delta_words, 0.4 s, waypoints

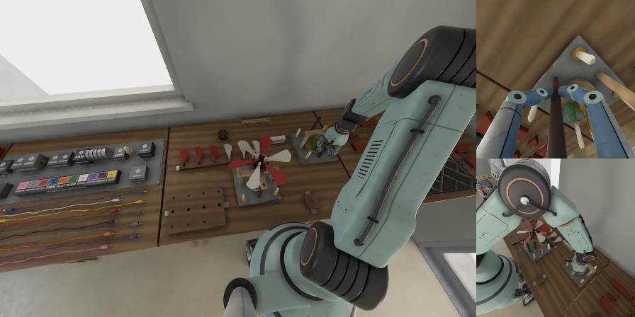R 435 660 446, 0 100 1, -32 0 95, 11, tips 0 -13 145, 12 7 145, -12 7 145. Base. Camera 754, 0 86 51, 100 0 0

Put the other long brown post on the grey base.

R down 12 cw 1 close 11t500507496i491495495m509494496 B500500500
